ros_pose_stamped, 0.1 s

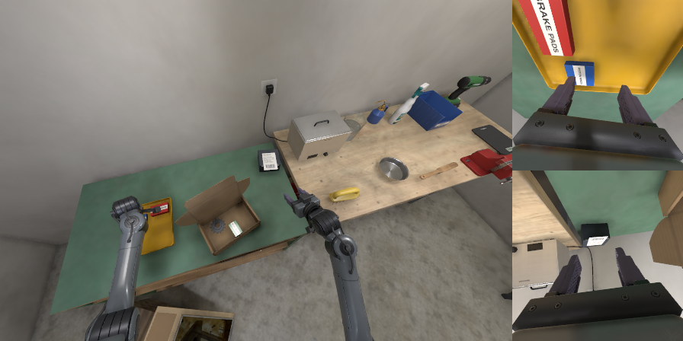R 495 -215 187, 78 20 -59, -24 97 0, 58. L 502 493 80, 0 34 -94, -100 0 0, 72. Base. Camera 227 -10 875, 51 -8 -86, -15 -99 0
right_pose: {position: {x: 0.4953, y: -0.2149, z: 0.1868}, orientation: {x: -0.110, y: 0.885, z: 0.054, w: 0.450}}
right_gripper: {position: 0.0584}
left_pose: {position: {x: 0.5022, y: 0.4935, z: 0.0796}, orientation: {x: -0.696, y: 0.697, z: 0.123, w: 0.122}}
left_gripper: {position: 0.0719}
base: {forward: 0.0000, left: 0.0000, turn_left: 0.000}

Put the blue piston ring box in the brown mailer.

right_pose: {position: {x: 0.4951, y: -0.2150, z: 0.1866}, orientation: {x: -0.111, y: 0.885, z: 0.055, w: 0.450}}
left_pose: {position: {x: 0.5373, y: 0.5075, z: 0.0716}, orientation: {x: -0.743, y: 0.646, z: 0.131, w: 0.113}}
base: {forward: 0.0000, left: -0.0002, turn_left: 0.000}
